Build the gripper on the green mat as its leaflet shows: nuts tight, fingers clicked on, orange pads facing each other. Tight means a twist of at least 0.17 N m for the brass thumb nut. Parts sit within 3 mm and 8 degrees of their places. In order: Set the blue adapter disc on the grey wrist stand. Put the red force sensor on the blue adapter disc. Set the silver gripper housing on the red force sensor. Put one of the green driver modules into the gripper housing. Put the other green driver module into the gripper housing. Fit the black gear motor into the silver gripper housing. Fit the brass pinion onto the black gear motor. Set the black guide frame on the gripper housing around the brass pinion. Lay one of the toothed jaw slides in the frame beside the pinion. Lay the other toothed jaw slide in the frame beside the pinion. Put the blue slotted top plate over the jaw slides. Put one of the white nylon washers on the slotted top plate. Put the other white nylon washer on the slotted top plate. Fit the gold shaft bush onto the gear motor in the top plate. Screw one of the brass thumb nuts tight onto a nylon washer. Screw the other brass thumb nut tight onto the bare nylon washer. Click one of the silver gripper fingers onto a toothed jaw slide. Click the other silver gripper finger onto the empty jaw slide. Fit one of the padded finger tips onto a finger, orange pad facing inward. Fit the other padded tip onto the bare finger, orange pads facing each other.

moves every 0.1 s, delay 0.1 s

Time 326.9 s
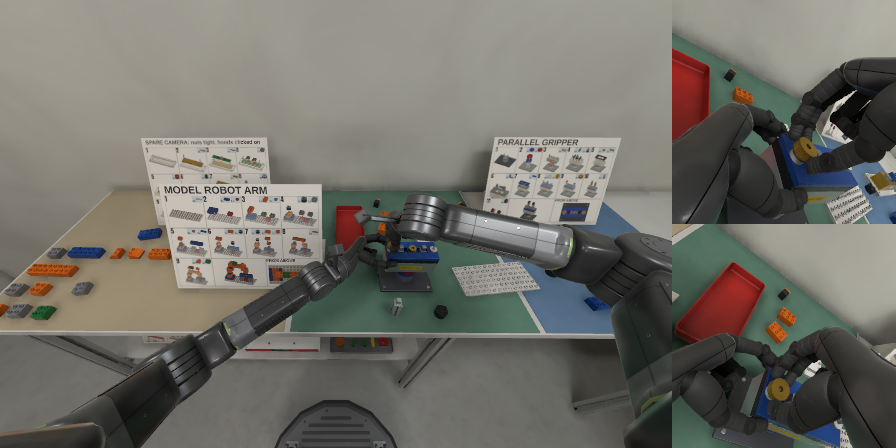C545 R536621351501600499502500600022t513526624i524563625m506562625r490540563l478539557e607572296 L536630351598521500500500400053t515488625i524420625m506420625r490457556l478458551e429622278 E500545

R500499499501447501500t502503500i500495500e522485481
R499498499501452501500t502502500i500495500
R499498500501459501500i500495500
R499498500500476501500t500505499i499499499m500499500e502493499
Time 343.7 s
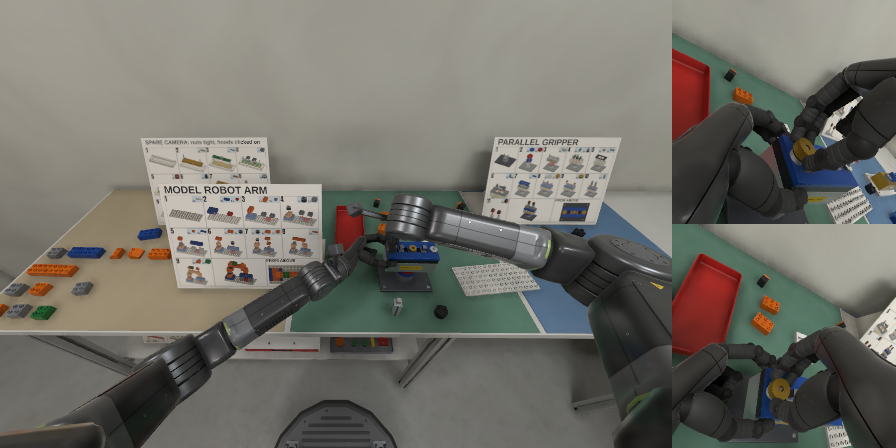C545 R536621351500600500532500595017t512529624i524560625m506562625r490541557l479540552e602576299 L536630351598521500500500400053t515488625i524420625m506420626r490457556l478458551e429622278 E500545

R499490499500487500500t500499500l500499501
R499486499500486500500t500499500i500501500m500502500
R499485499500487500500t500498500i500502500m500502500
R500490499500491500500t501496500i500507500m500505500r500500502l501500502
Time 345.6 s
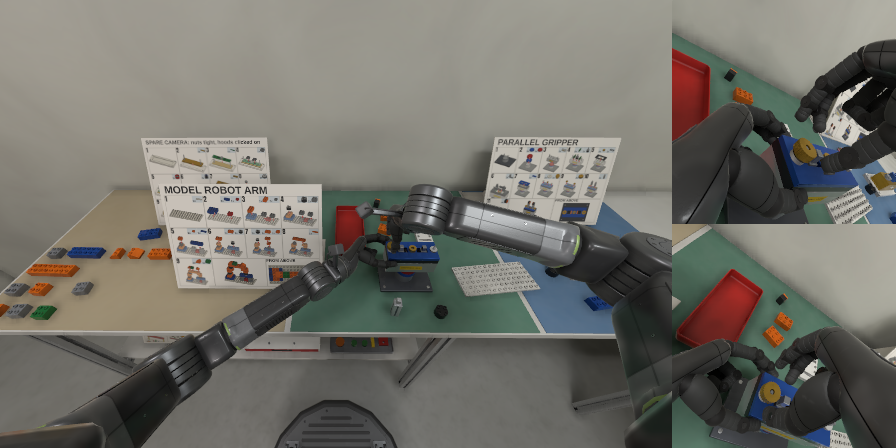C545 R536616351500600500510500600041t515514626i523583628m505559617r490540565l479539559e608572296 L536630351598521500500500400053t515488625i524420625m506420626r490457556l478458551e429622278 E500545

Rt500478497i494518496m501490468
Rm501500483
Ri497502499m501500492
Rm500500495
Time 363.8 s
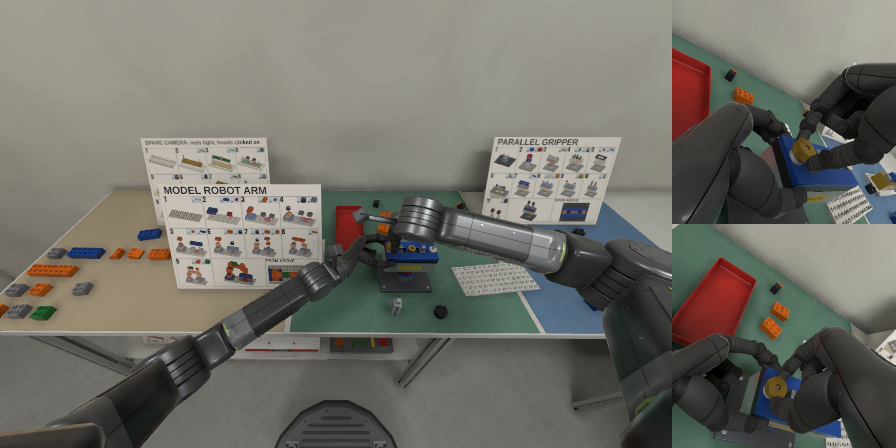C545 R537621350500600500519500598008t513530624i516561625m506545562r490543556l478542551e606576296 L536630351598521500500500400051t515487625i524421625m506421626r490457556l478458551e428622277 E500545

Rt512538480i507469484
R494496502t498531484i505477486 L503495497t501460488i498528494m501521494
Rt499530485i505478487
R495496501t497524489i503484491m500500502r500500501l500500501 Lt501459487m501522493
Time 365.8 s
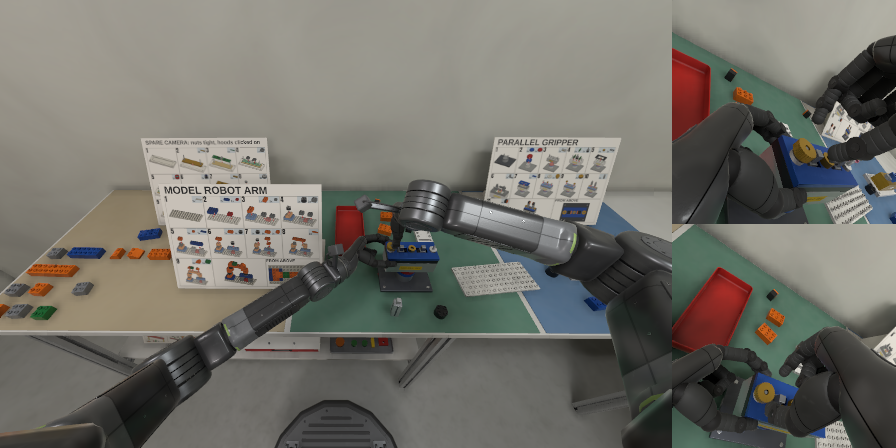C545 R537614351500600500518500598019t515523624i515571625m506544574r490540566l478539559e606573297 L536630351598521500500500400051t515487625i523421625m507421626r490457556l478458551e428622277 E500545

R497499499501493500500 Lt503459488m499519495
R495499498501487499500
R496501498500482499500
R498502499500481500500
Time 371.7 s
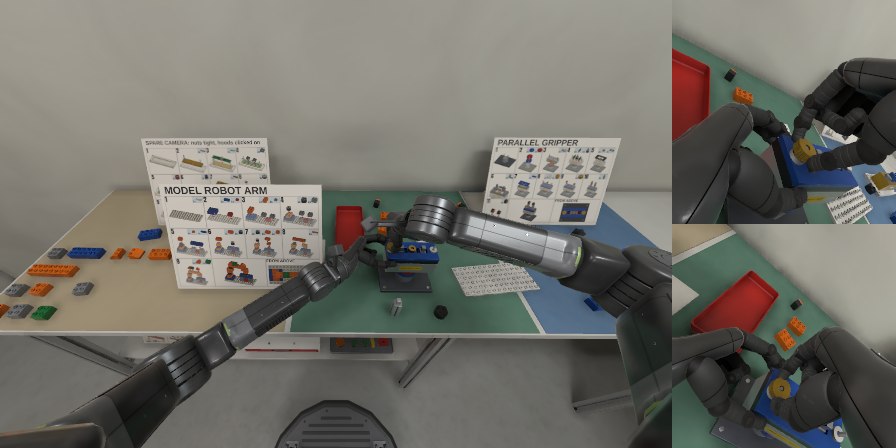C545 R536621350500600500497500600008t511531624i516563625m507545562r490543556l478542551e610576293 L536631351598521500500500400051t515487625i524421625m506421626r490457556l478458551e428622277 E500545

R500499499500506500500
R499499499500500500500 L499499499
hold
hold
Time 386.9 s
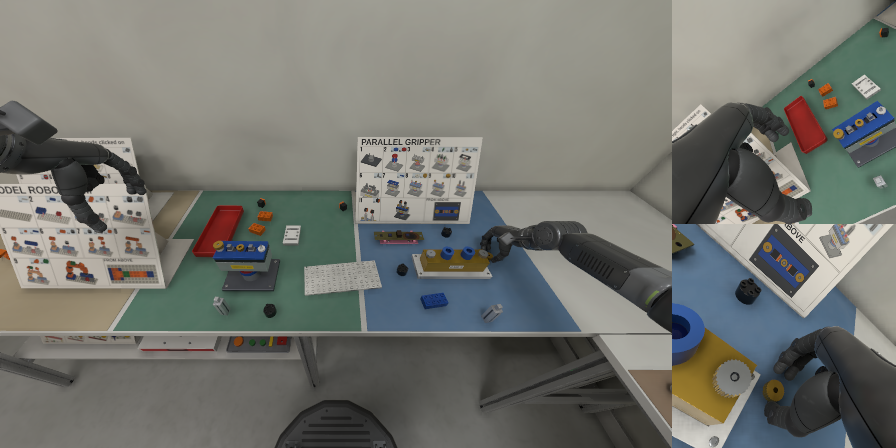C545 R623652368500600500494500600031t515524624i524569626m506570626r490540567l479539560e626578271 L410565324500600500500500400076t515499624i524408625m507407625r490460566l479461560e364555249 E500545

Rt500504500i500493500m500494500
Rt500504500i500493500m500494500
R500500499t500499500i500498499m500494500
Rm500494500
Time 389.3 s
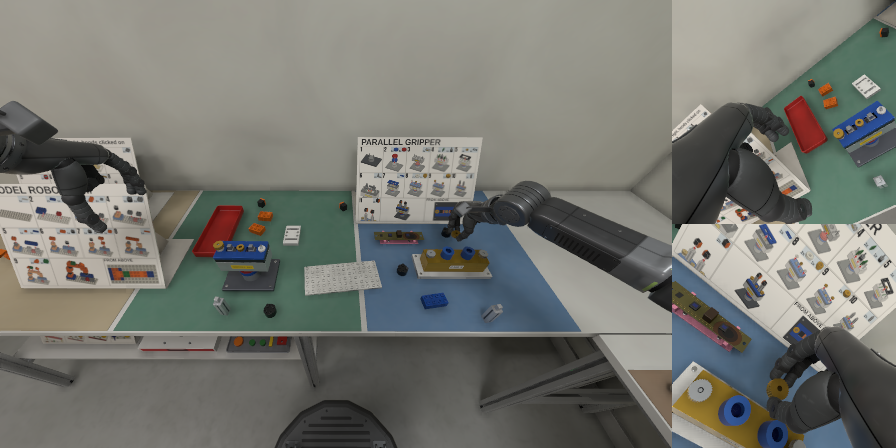C545 R584626367500600500494500600017t515528624i525560626m506560625r490543556l478542551e626571275 L410565324500600500500500400076t515499624i524408625m507407625r490460566l479461560e364555249 E500545

R456492498
R463493498
R473495498
R487497499
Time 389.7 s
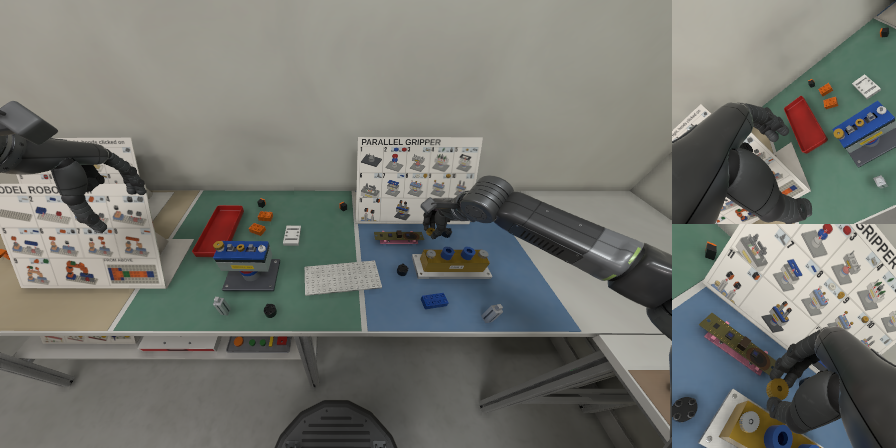C545 R566623366500600500494500600017t515528624i525560626m506560625r490543556l478542551e620574283 L410565324500600500500500400076t515499624i524408625m507407625r490460566l479461560e364555249 E500545

Ri497489496e499497502
hold
hold
B500501500
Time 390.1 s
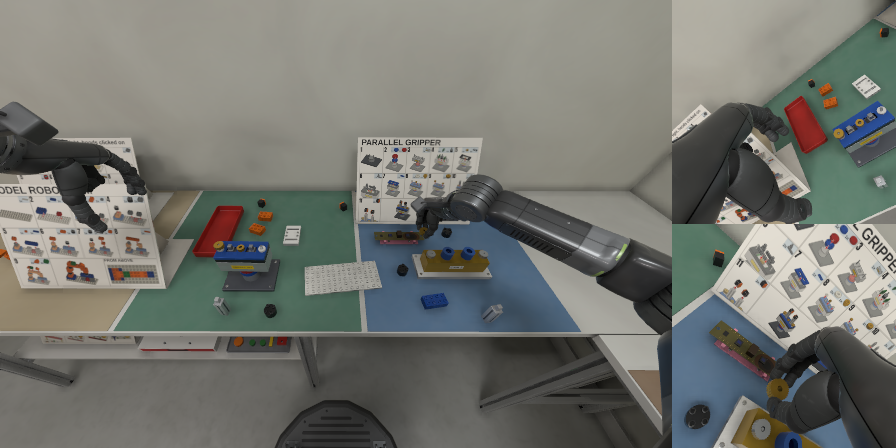C545 R562623366500600500494500600017t515528624i524560626m506560625r490543556l478542551e619574284 L410565324500600500500500400076t515499624i524408625m507407625r490460566l479461560e364555249 E500545

B499506500
B496517500
B493530500
B490540500
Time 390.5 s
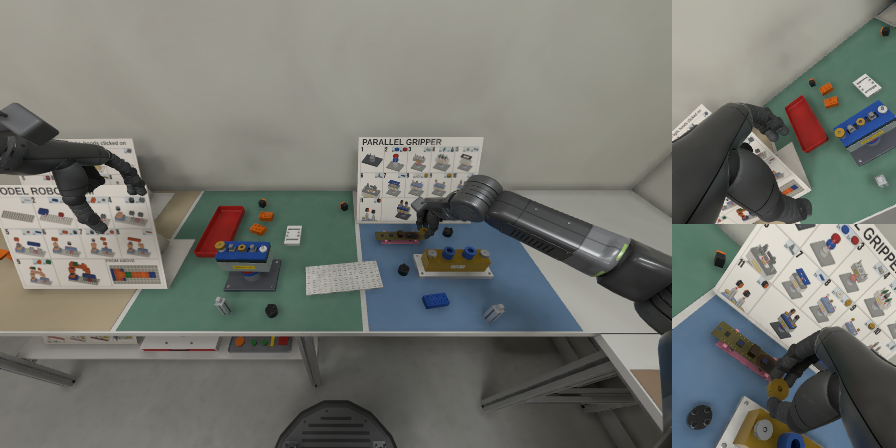C545 R562623366499600500494500600017t515528624i524560626m506560625r490543556l478542551e617574284 L410565324499600500500500400076t515499624i524408625m507407625r490460566l479461560e362555248 E500545

B488548500
B487554500
B487557500
R502500500 B487556500
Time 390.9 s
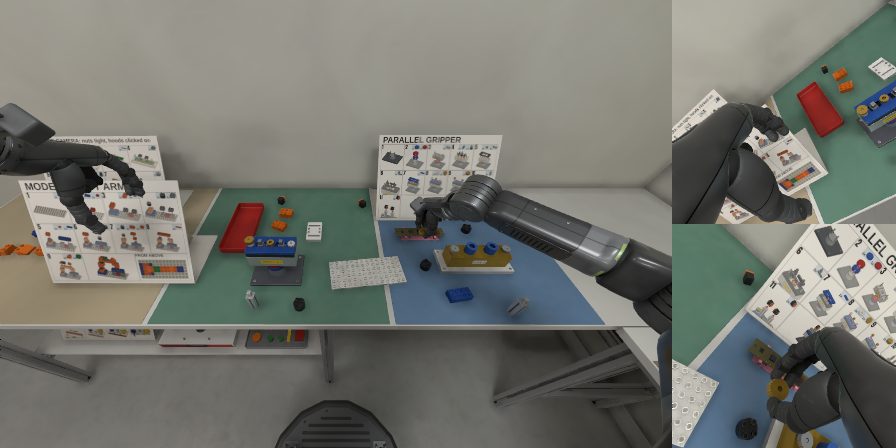C545 R562623366500600500494500600017t515528624i524560626m506560625r490543556l478542551e619574285 L410565324500600500500500400076t515499624i524408625m507407625r490460566l479461560e364555248 E500545

B488553500
B489545500
B491537500
B494525500
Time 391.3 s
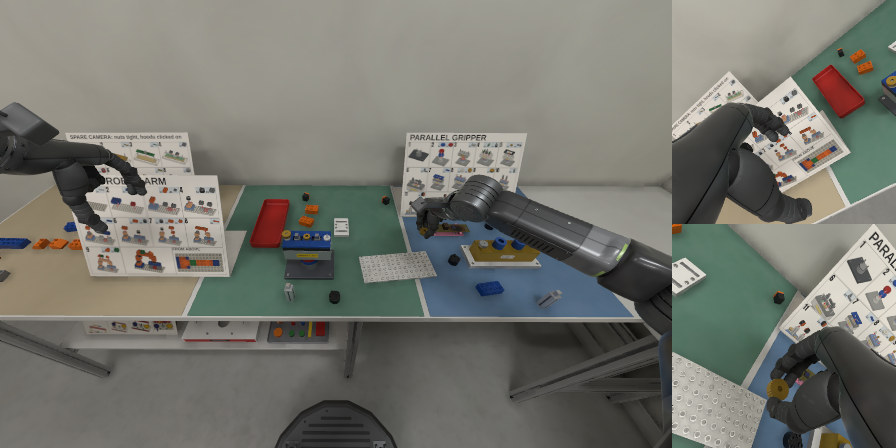C545 R563623366500600500494500600017t515528624i524560626m506560625r490543556l478542551e620574284 L410566324500600500500500400076t515499624i524408625m507407625r490460566l479461560e366555249 E500545

B497513500
hold
hold
hold
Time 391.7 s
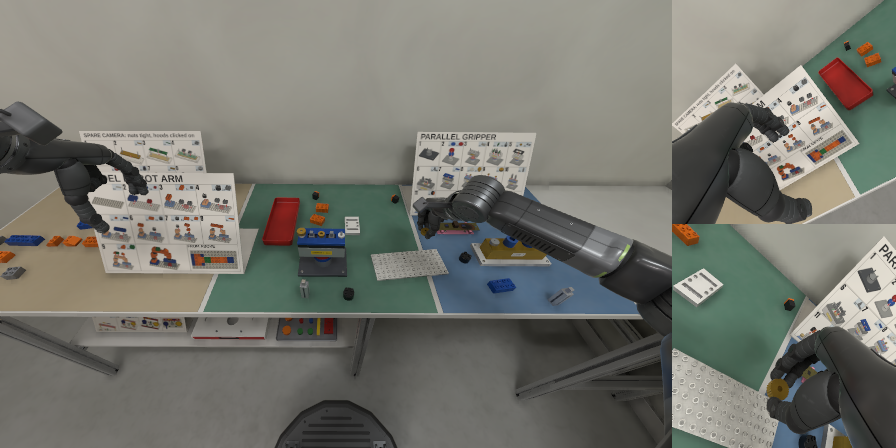C545 R564623366500600500494500600017t515528624i524560626m506560625r490543556l478542551e621573284 L411566324500600500500500400076t515499624i524408625m507407625r490460566l479461560e366556250 E500545

hold
hold
hold
hold
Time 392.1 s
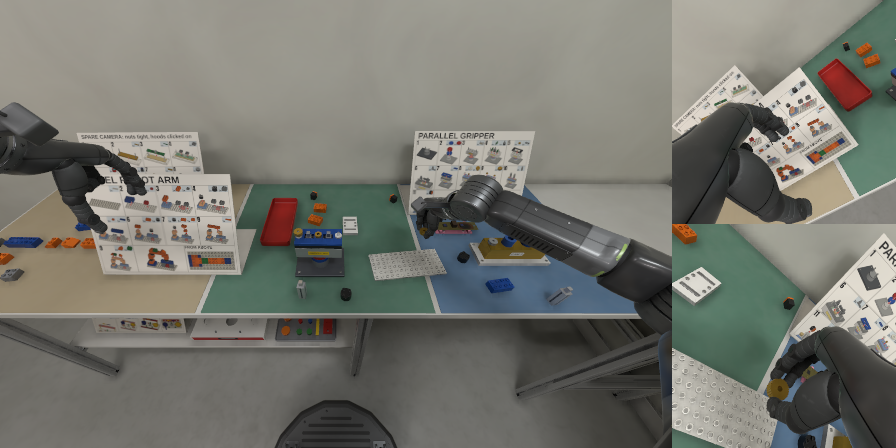C545 R562623366500600500494500600017t515528624i524560626m506560625r490543556l478542551e619574284 L410565324500600500500500400076t515499624i524408625m507407625r490460566l479461560e364555249 E500545

hold
R501499500i498488496m501496499
R495498499
R488496499500499500500
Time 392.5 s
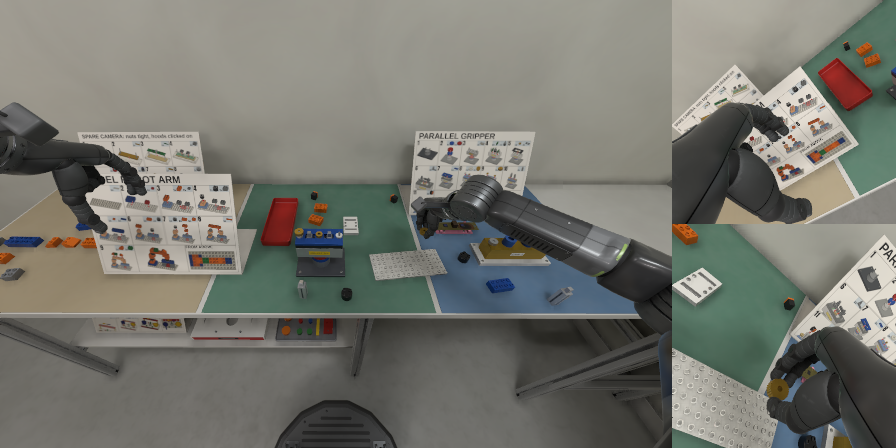C545 R562623366500600500494500600017t515528624i524560626m506560625r490543556l478542551e619574284 L410565324500600500500500400076t515499624i524408625m507407625r490460566l479461560e364555249 E500545

R479494498500498500500
R473493498500497500500
R467492498500497500500
R461490498500496500500t503514496
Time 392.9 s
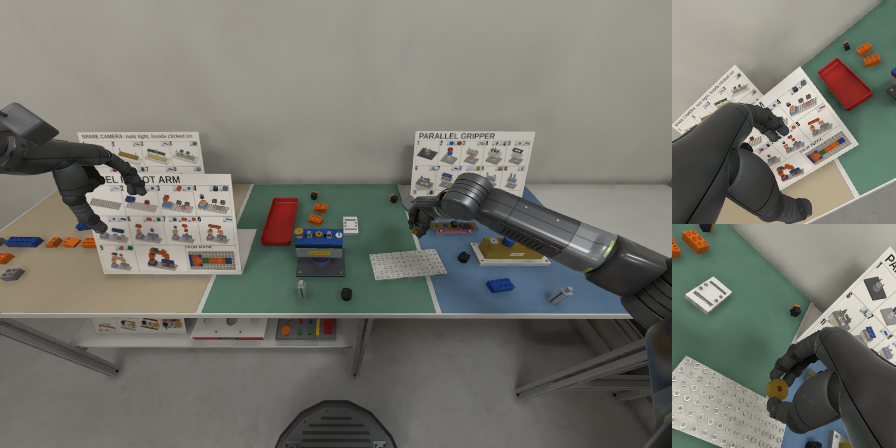C545 R555621366500600500492500600017t515528624i525560626m507561626r490543556l478542551e616574288 L410565324500600500500500400076t515499624i524408625m507407625r490460566l479461560e364555249 E500545

R455489498500496500500
R450488498500495500500e472500525
R447487498500495500500e469497526
R447487497500495500500e467496525
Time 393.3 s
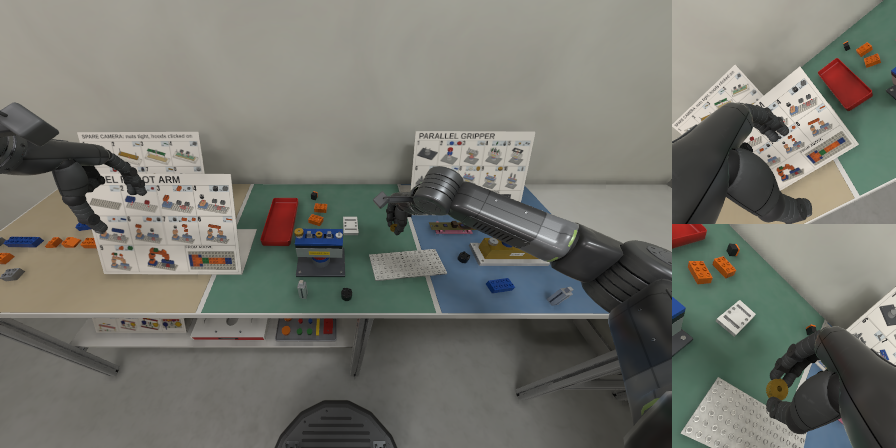C545 R538618365500600500486500599017t515528624i525559626m507560626r490543556l478542551e607575296 L410565324500600500500500400076t515499624i524408625m507407625r490460566l479461560e364555249 E500545

R448487496500496500500e466497523
R450488497500496500500e465498521
R452488497501495501500e465497519
R458491497500495501500
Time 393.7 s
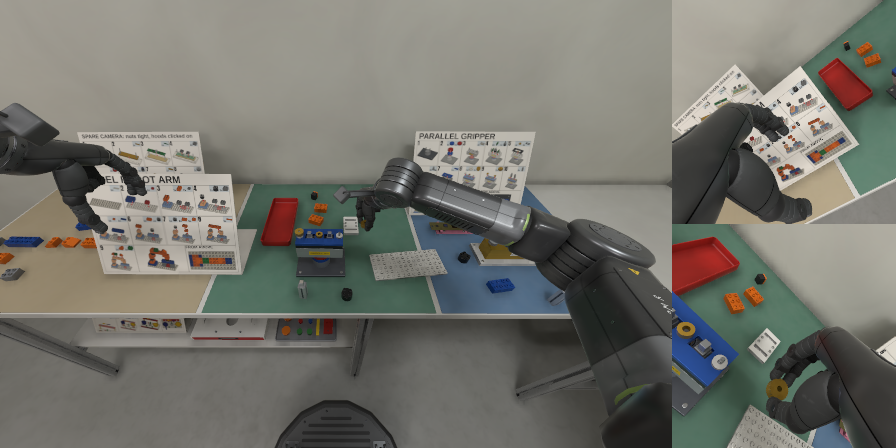C545 R517613364500600500480500598017t515528624i525559626m507560626r490543556l478542551e594574305 L410566324500600500500500400076t515499624i524408625m507407625r490460566l479461560e365555249 E500545

R470500498500496500500
R482510498500497500500
R492511499
R497506499
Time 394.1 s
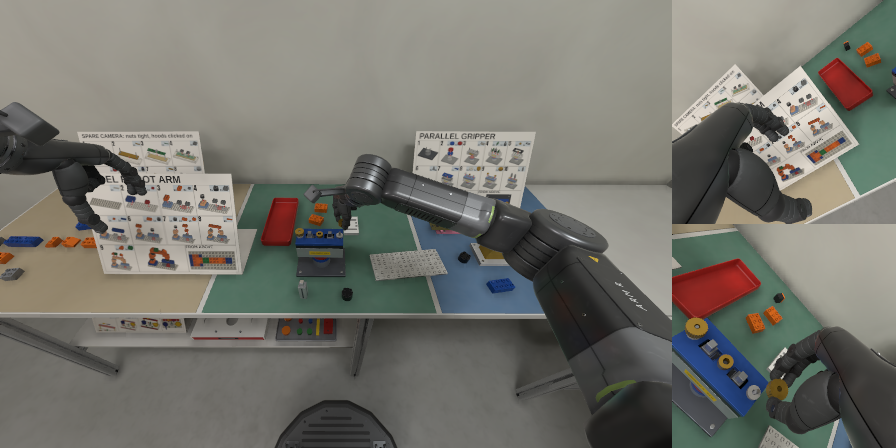C545 R504613364501600499474501597017t515528624i525559626m507560626r490543556l478542551e584574310 L410566324500600500500500400076t515499624i524408625m507407625r490460566l479461560e365555249 E500545

hold
Rt504515496
hold
hold
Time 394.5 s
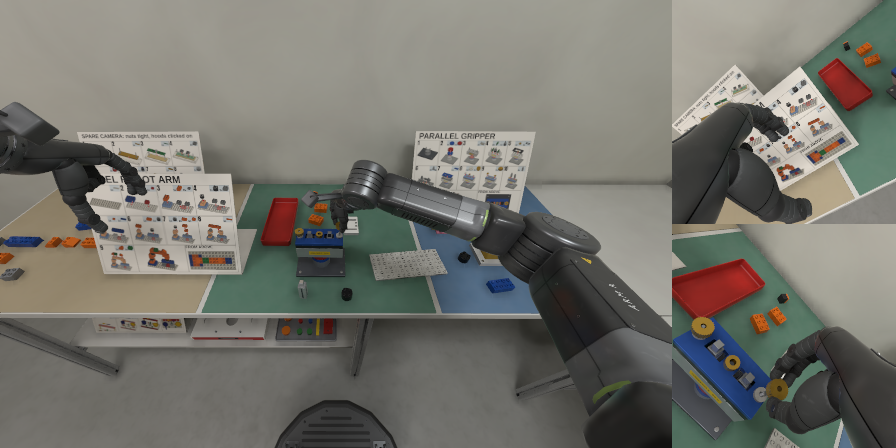C545 R503615364500600500474500597017t516528624i525559626m507560626r490543556l478542551e583575310 L410565324500600500500500400076t515499624i524408625m507407625r490460566l479461560e365555249 E500545

hold
hold
R502499498t501515497m499497499
hold
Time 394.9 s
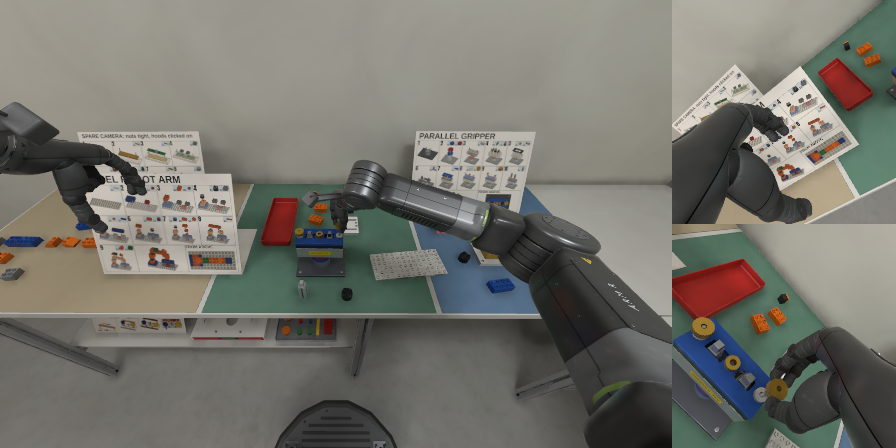C545 R503615364500600500474500597017t517528624i525560626m507560625r490543556l478542551e583575310 L410565324500600500500500400076t515499624i524408625m507407625r490460566l479461560e365555249 E500545

hold
R502498499
hold
hold
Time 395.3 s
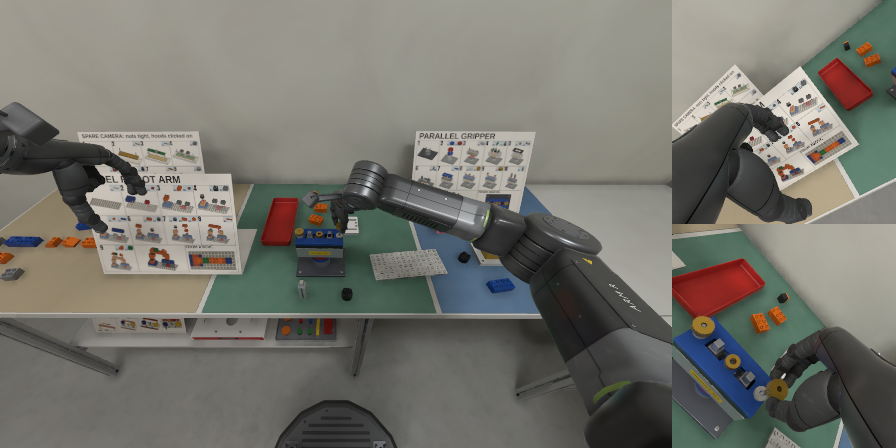C545 R503615364500600500474500597017t516528625i525560626m506560626r490543556l478542551e583575309 L410565324500600500500500400076t515499624i524408625m507407625r490460566l479461560e365555249 E500545

R501500499
R500502499
R500505499
R500505499
R501505499
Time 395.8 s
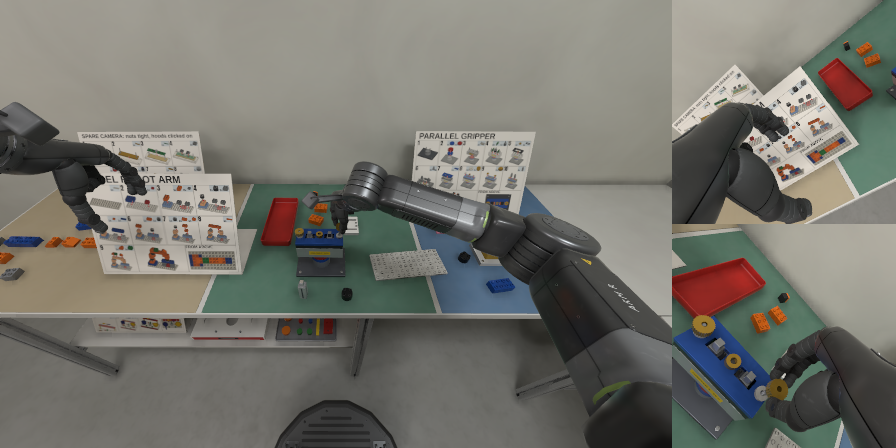C545 R503616364500600500474500597017t516528625i525560626m506560626r490543556l478542551e583576309 L410565324500600500500500400076t515499624i524408625m507407625r490460566l479461560e365555249 E500545

R501505499
R501505499
R501505499
R501505499
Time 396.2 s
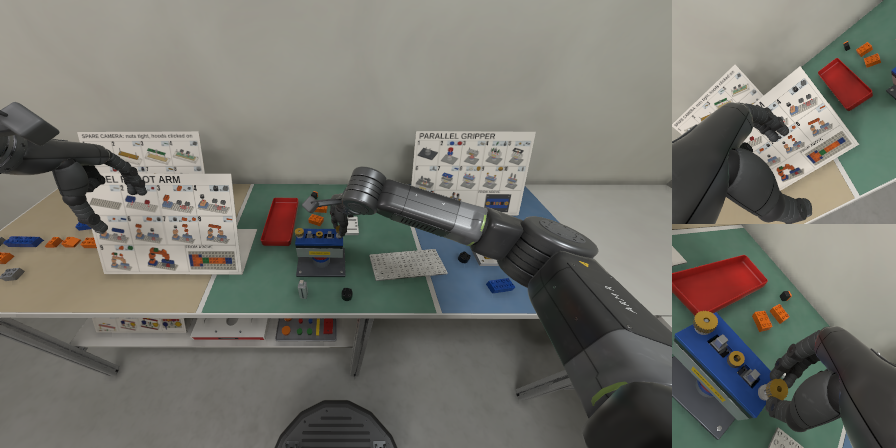C545 R503618364500600500474500597017t516528625i525559626m506560626r490543556l478542551e583577309 L410565324500600500500500400076t515499624i524408625m507407625r490460566l479461560e365555249 E500545

R501499499
hold
hold
hold
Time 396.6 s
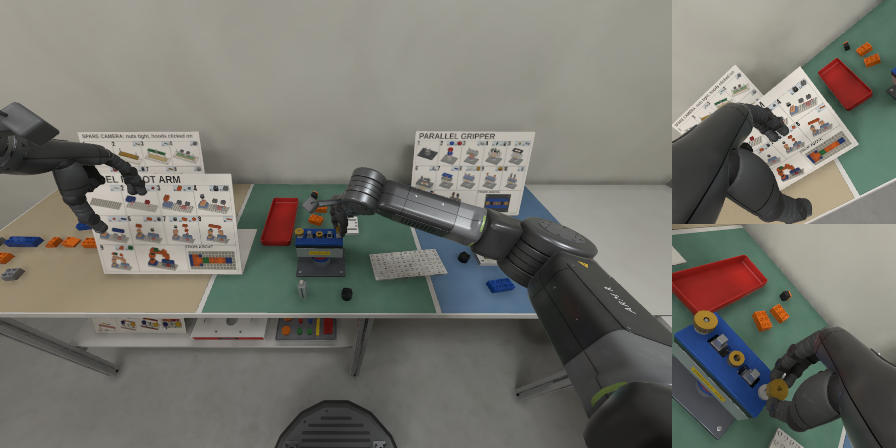C545 R503618364500600500474500597017t515528625i525559626m506560626r490543556l478542551e583577309 L410565324500600500500500400076t515499624i524408625m507407625r490460566l479461560e365555249 E500545

hold
hold
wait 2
R499500499
hold
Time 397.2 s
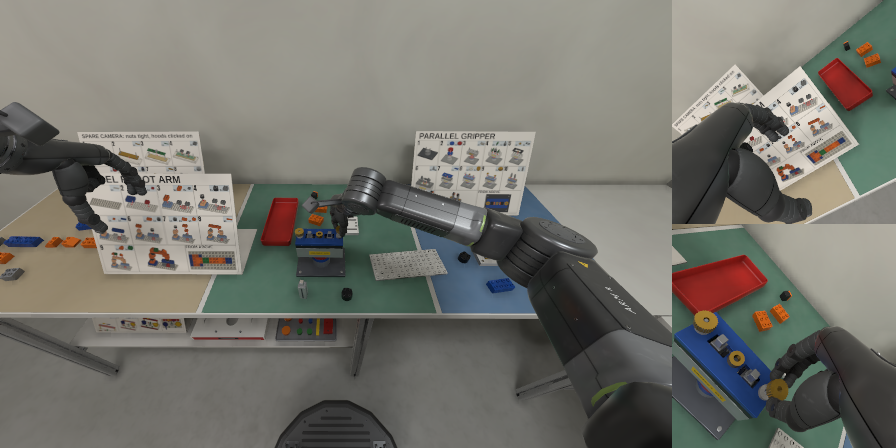C545 R503618364500600500474500597017t515528625i525559626m506560626r490543556l478542551e583577309 L410565324500600500500500400076t515499624i524408625m507407625r490460566l479461560e365555249 E500545

R500500497
hold
R503499497
R504500499
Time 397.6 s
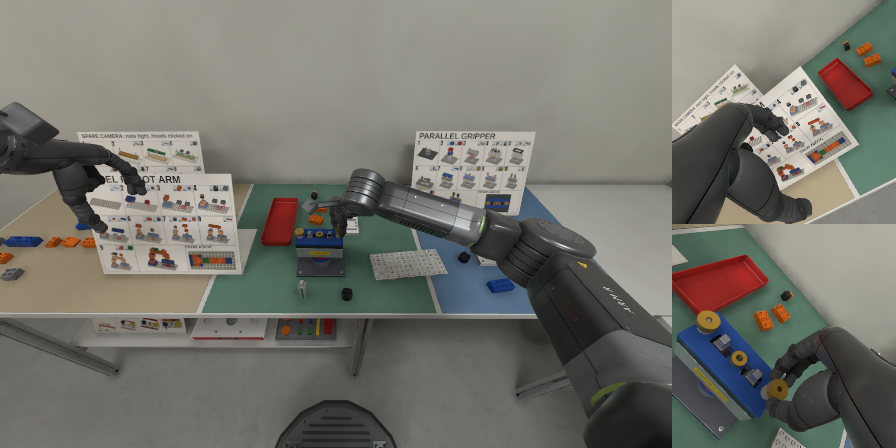C545 R503619363500600500474500597017t515528625i525559626m506560626r490543556l478542551e583577309 L410566324500600500500500400076t515499624i524408625m507407625r490460566l479461560e365555249 E500545

R504500499
R504500500
R503500501
R502501502
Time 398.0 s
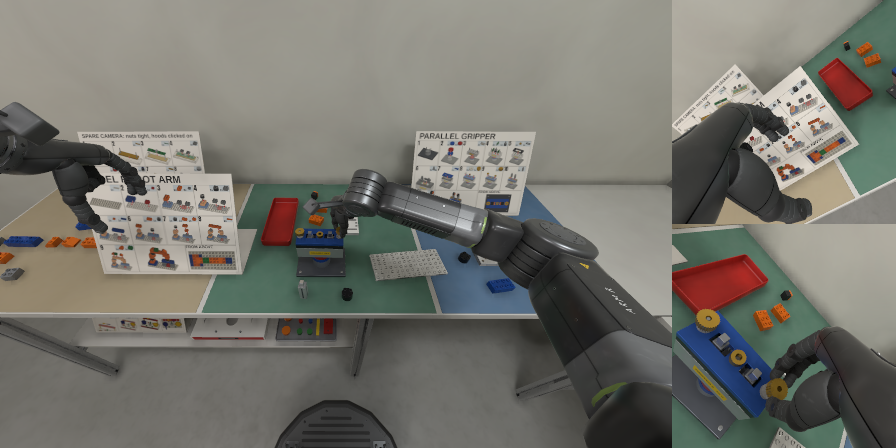C545 R503619363500600500474500596017t516528625i525560626m506560626r490543556l478542551e584578309 L411566324500600500500500400076t515499624i524408625m507407625r490460566l479461560e365555249 E500545

R501500502
R500500501
R499499500
R499500499
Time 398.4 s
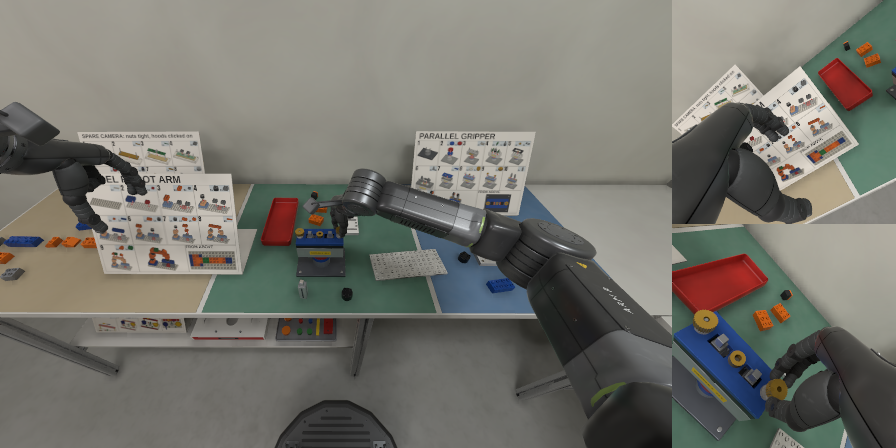C545 R503619364500600500474500597017t516528625i525559626m506560626r490543556l478542551e583578309 L411565324500600500500500400076t515499624i524408625m507407625r490460566l479461560e365555249 E500545

R499500498
R500500497
R501499497
R502499498
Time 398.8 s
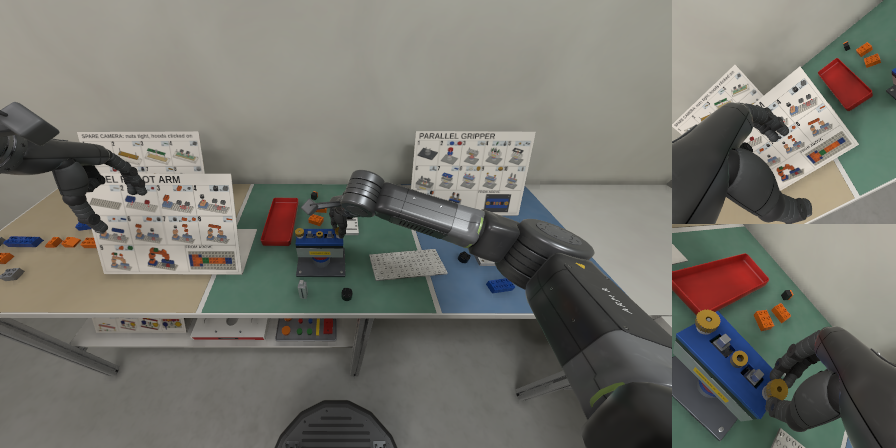C545 R503620363500600500474500597017t516528625i525559626m506560626r490543556l478542551e582578309 L410565324500600500500500400076t515499624i524408625m507407625r490460566l479461560e365555249 E500545

R502500499
R502500500
hold
hold
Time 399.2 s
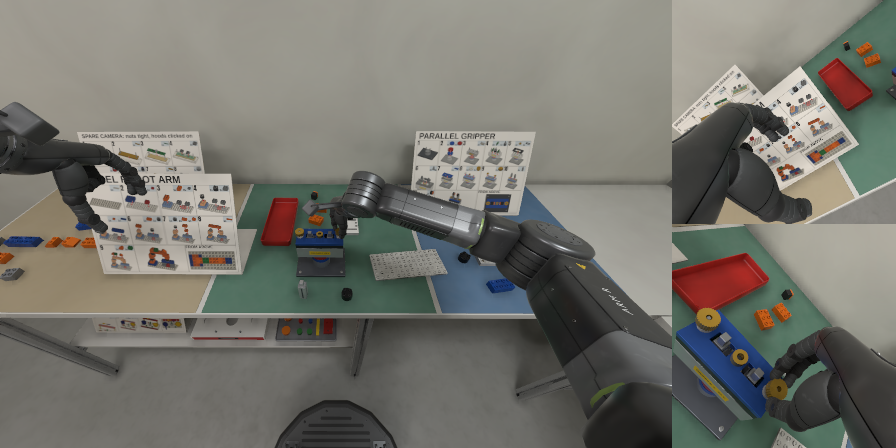C545 R503620363500600500474500597017t516528625i525560626m506560626r490543556l478542551e583578309 L410565324500600500500500400076t515499624i524408625m507407625r490460566l479461560e365555249 E500545

hold
R501499498501503500500 L508507503500500496500t500497500m500501500
R501500498501508500500 L514515507500500492500t500493500i500503500m500503500r500500499l500500499
R501500498500524500500 L519523510500500488500t500498500i500502500r500500501l500499500
R501500498499539500500 L521525511500500486500l500499500
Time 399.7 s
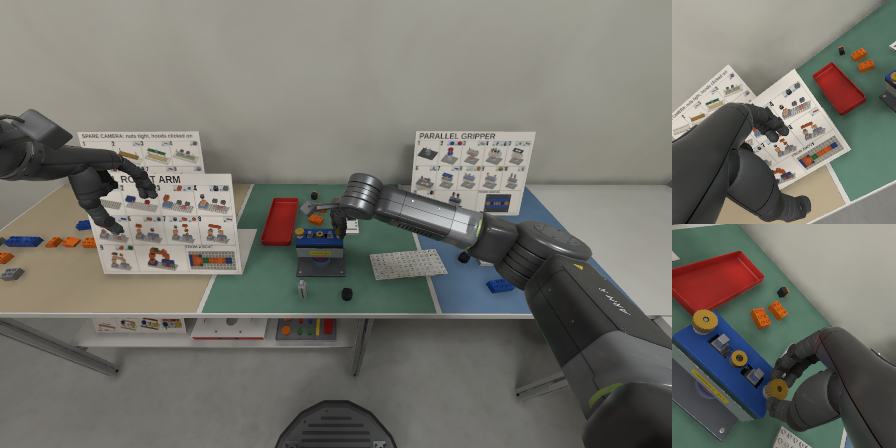C545 R503620363500600500481500598017t515528625i525560626m506560626r490543556l478542551e582579309 L414570326507600500500500400070t515495624i524409625m507409625r490460565l479461559e365556249 E500545

R501499498500549500500e459504509 L523528512500500485500r500500501l500500501
R500499498500551500500 L526531514500500483500
R500500498500551500500e452495508 L529534516501500482500
R500500498500548499500t502511497i497491497m500497499e456483508 L531537517501499481500
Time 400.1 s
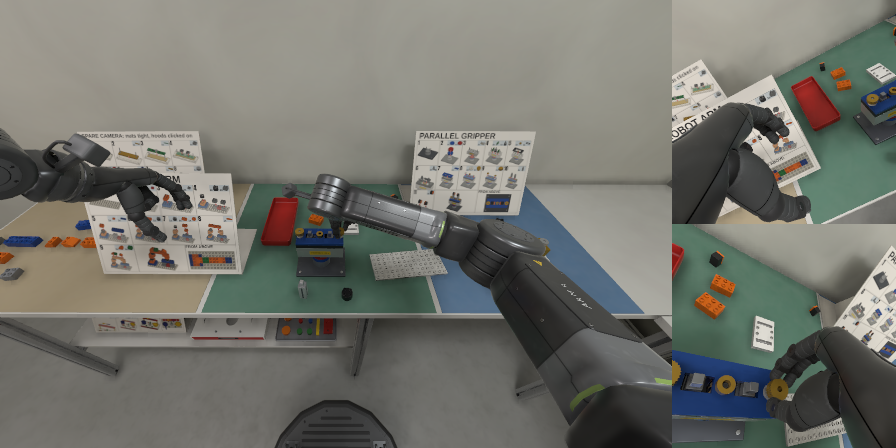C545 R503620363499600500544500590017t515528625i525559626m506561626r490543556l478542551e569580312 L424581332528596499499499400071t515496624i524410625m507410625r490460566l479461560e365558248 E500545

R500499498500529499500t501504499i499497499m500499499e473480507 L532539518500499480500
R500499499500505499500t501499500i500501500m500501500e495483505 L532541518500500479500
R501499499500477500500t501498500i501501500m500501500e521486503 L533541518501500479500
R501499499500458500500t501498500i500501500m500501500 L534541518501500479500
